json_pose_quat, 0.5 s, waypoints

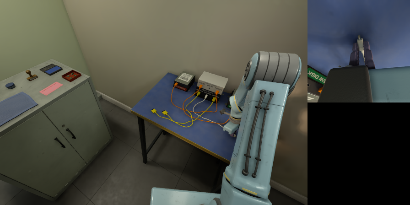R 481 -200 16, -20 -17 -96, -66 75 0, 10. Base. Camera 21 192 680, 70 6 -71, 9 -100 0
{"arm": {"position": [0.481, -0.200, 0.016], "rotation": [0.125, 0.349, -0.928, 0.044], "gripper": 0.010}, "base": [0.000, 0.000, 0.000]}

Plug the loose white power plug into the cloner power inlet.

{"arm": {"position": [0.497, -0.190, 0.074], "rotation": [0.121, 0.415, -0.900, 0.053], "gripper": 0.000}}
